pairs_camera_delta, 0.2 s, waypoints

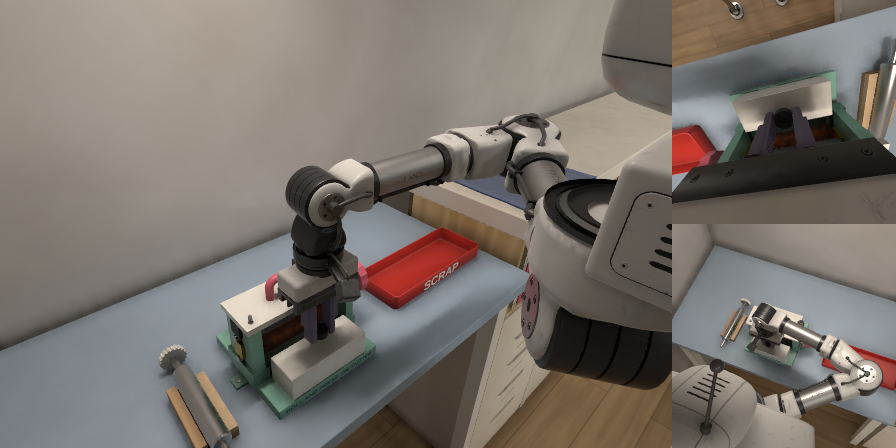R -25 160 633, -1 87 49, -76 31 -57, 24. Base. Camera 555, 0 -87 -50

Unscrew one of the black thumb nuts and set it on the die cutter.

position x=+1 y=+18 z=+9 rotation rx=+0.4 ry=-0.2 rz=+0.3 grip=-24 | base forward=+0 left=+0 turn_left=+0.0
